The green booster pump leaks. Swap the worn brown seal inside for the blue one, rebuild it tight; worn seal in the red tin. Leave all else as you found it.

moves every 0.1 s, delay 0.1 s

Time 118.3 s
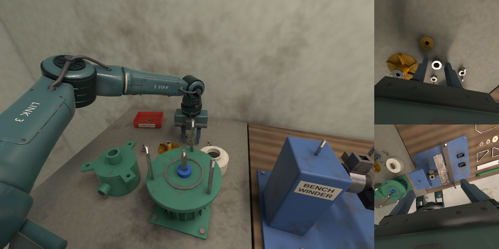C535 R583515303500600500593500464110e601485234 L505607370500600499599500489040e443531331 E521534

L499503500
hold
L499503500500499500460
hold
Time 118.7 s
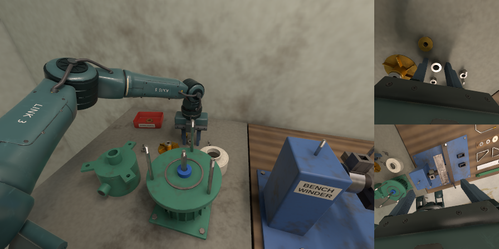C534 R583515303500600500593500464110e601485235 L505608371500600500599500489040e444532332 E521534

hold
hold
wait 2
L501501499
L501489499500501500500
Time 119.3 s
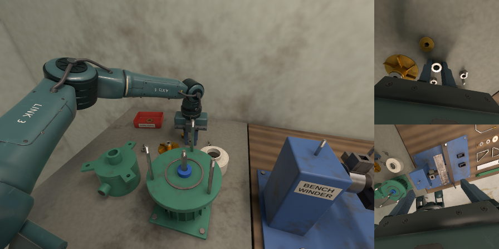C534 R583515303500600500593500464110e601485235 L505608371500600500599500490022e444532332 E521534

L501474499
L500457498500502499500
L499449495
L499445492500502500500e495473492
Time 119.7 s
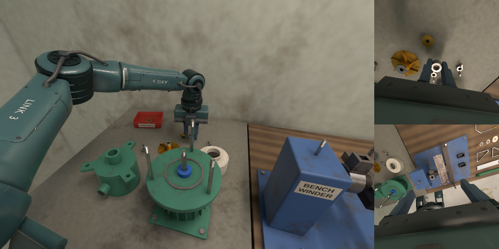C534 R583515303500600500593500464110e601485235 L505598370500600500599500488022e442528331 E521534

L499445489500503501500e496472491
L499446484500503501500e495474490
L498450480499503500500e492477489
L497452474499503500500
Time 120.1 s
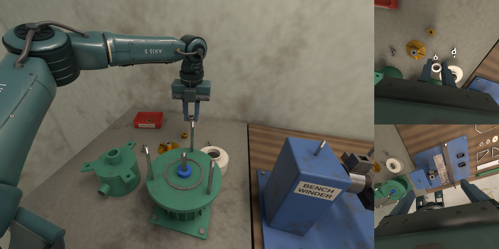C534 R583515303500600500593500464110e601485235 L505575366500600501599500484022e439517327 E521534

L497456468500503500500
L497462461500502500500
L496468456499502500500
L496475452499503500500e485484487
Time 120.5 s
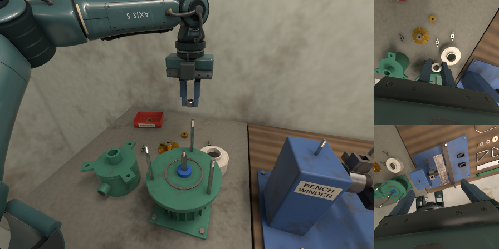C534 R583515303500600500593500464110e601485235 L503555352500600501598500480022e434508322 E521534

L495481448499503500500e485485486
L495489446500503501500e486488487
L495497446e488491489
L496509449499502500500e490495493
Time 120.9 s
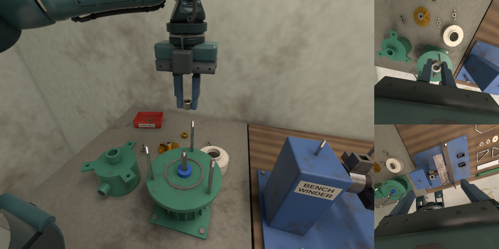C534 R583515303500600500593500464110e601485235 L501547331500600501597500476022e428502316 E521534

L497521456499503500500e492500497
L498528472e496504501
L499527487499501500500e498507504
L500517496e499506504
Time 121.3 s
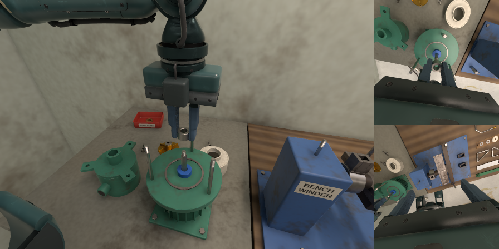C534 R583515303500600500593500464110e601485235 L500554313500600501596501473022e424501314 E521534

Le500502502
L501501500
hold
hold
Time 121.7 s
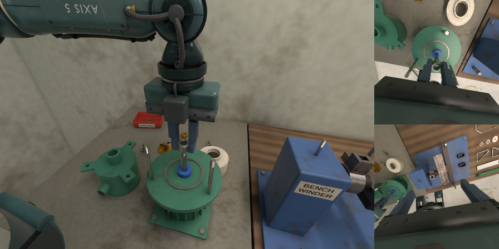C534 R583515303500600500593500464110e601485235 L500558312500600500596500473022e424503315 E521534

hold
L500505500
L500511501
L500512501
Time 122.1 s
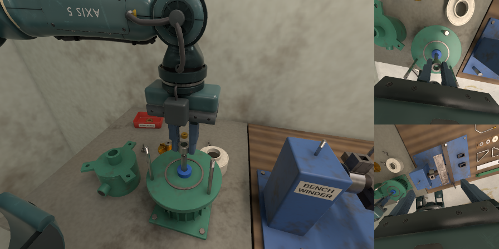C534 R583515303500600500593500464110e601485235 L500560312500600500596500473022e424503315 E521534

L499509501
L500507500
L500506500
L500504500
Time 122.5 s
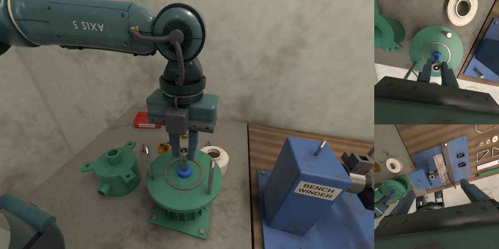C534 R583515303500600500593500464110e601485235 L500564312500600500596500473022e424505317 E521534

hold
hold
hold
L500507500
L500514500
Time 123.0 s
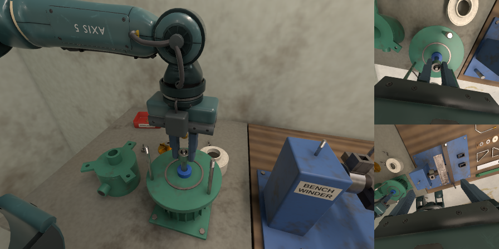C534 R583515303500600500593500464110e601485235 L500565312500600500596500473022e424505317 E521534

L500518500e501504503
L500517500e501503502
L500513500
L500509500500500500518
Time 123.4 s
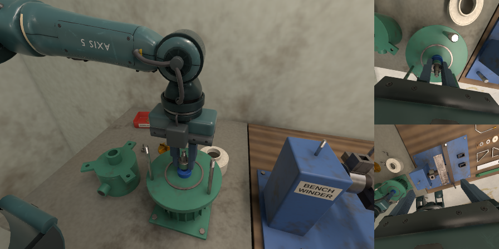C534 R583515303500600500593500464110e601485235 L500571312500600500596500473022e425507318 E521534

L500505500
hold
hold
L500498500
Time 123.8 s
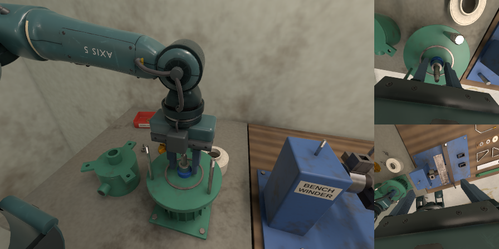C534 R583515303500600500593500464110e601485235 L500574312500600500596500473040e425507319 E521534

L500487500
L500473500
L500460500e497486490
L499452502500499500500e497484488
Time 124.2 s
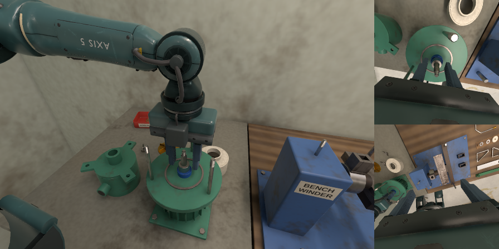C534 R583515303500600500593500464110e601485235 L500568312500600500596500473040e425506318 E521534

L496458513500497500500e495490491
L492469527500495500503e494497495
L488481541500494500500e493503499
L485491549500494500500
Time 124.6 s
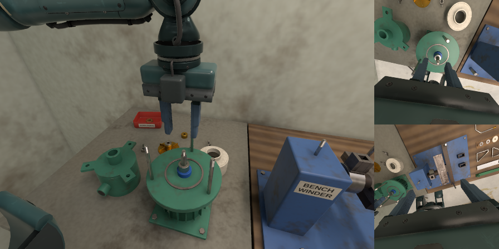C534 R583515303500600500593500464110e601485235 L498551318500600500597500477043e423502314 E521534

L483500553500493500500
L484507552500493500503
L485516551500493500500
L486525548501493501500e501513508
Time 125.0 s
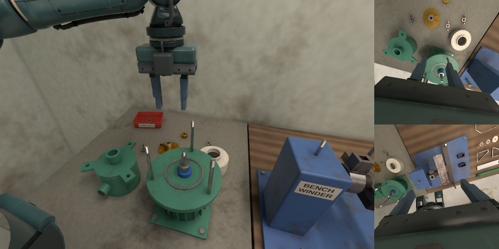C534 R583515303500600500593500464110e601485235 L492549339501600499599499486046e420506316 E521534

L488534541501493501500e501513508
L490541534501494500500e500516509
L493547527501494500500e499519509
L495550521500493500500e500520509
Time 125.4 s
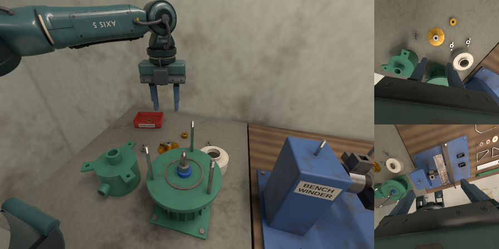C534 R583515303500600500593500464110e601485235 L486563357500600500600500496046e420513320 E521534

L496553514500493500500e500520508
L497553509501493500500e500519507
L499547505501494500500e500517506
L500537502500496499500e501513505
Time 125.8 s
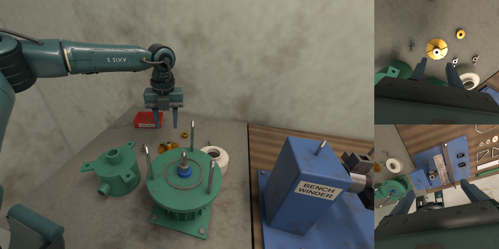C534 R583515303500600500593500464110e601485235 L484585363499600500600501506046e421521323 E521534

L500521501500498499500e500507502
Le500503501
hold
hold
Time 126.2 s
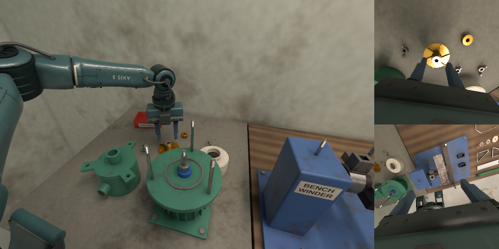C534 R583515303500600500593500464110e601485235 L484596364500600500599500510046e421525325 E521534

L500514500
L501526500
L501523500
L501511500
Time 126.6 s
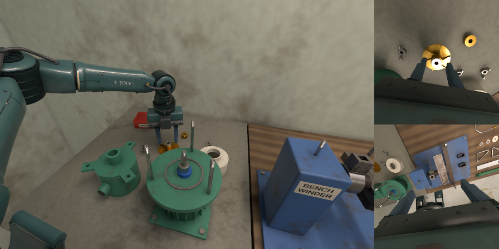C534 R583515303500600500593500464110e601485235 L484601364500600500600500510046e422528326 E521534

L500503500
hold
L500500500500500500460
L500500500500500500460
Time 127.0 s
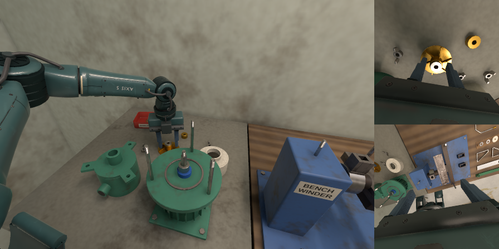C534 R583515303500600500593500464110e601485235 L484604364500600500600500510046e422529326 E521534

L500500500500500500460
L500500500500500500467
hold
hold
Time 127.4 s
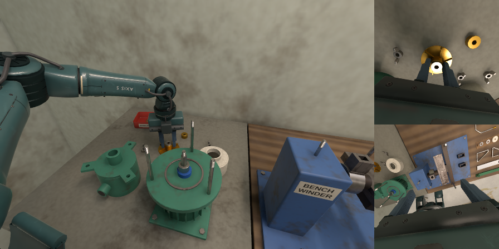C534 R583515303500600500593500464110e601485235 L484604364500600500600500510029e422529326 E521534

L500498500
L500487500
L500473499
L501458498
L501449495e498479493
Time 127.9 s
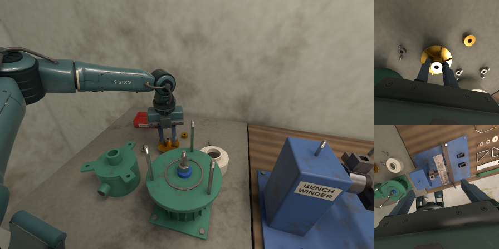C535 R583515303500600500593500464110e601485234 L484597364500600500599500510029e421527325 E521534

L502446493e499476491
L503446489
L505448485
L506451481
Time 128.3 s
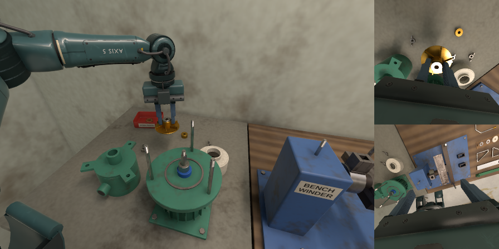C535 R583515303500600500593500464110e601485235 L485574360500600500599500510029e420518322 E521534

L507454475
L508456470e501478489
L511461465
L512466460
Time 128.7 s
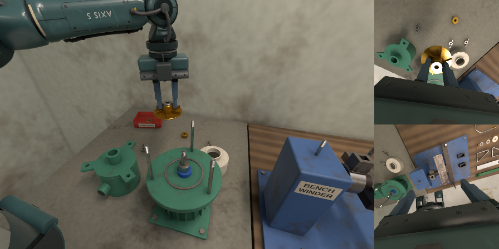C535 R583515303500600500593500464110e601485235 L489555349500600500599500510029e420510318 E521534

L513472456
L513478454
L514485451e505483490
L515492451e506484490
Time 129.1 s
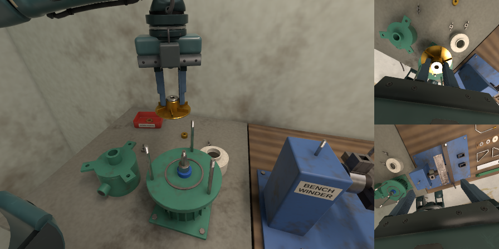C534 R583515303500600500593500464110e601485235 L494544330500600500599500510029e421502314 E521534

L514507456e506490494
L511521465e506496499
L506528479
L503527491
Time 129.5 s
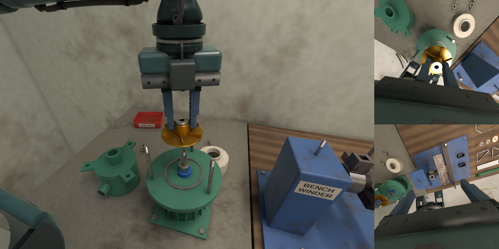C534 R583515303500600500593500464110e601485235 L499548313500600500599500510029e423498311 E521534

L501517498
L501505500
hold
hold
L500505500
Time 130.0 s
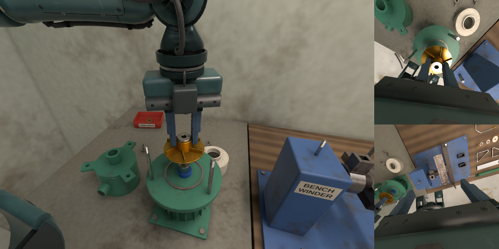C534 R583515303500600500593500464110e601485235 L500554311500600500599500510029e424499313 E521534

L500511500
L500511500
L500508500
L499506500
